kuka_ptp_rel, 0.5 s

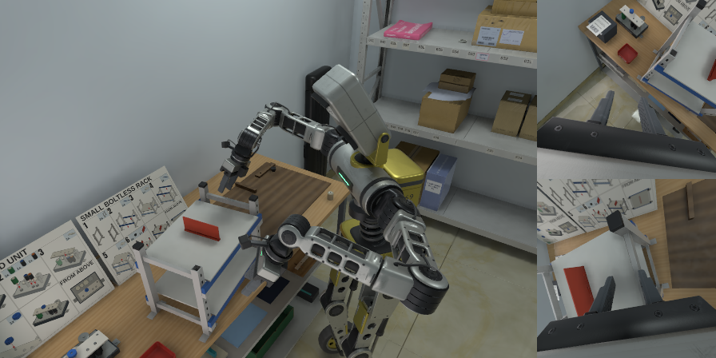R joints 102 61 -90 120 -104 83 109, 465 -236 1122, 46 -2 -89, -66 -67 -34, 41. L joints 116 69 -97 110 -88 72 23, 491 281 1183, 51 -19 -84, -34 -94 0, 43. Torso joints 485. Base. Camera 594 955 1943, -20 -81 -55, -97 26 -3

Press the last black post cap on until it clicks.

R: PTP_REL {A1 -5.39, A2 23.95, A3 -0.27, A4 10.78, A5 -4.58, A6 -5.03, A7 -4.38}
